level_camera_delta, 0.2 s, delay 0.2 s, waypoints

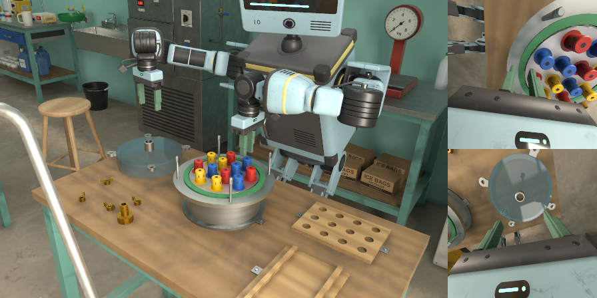R -250 449 1287, 0 100 0, -70 0 72, 84. L 77 526 1085, -1 100 1, -61 0 -79, 25. Base. Camera 1522, 1 43 90, 100 -1 0

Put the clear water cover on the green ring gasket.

R480580490500531499474 L510430490500479500500 B500500500
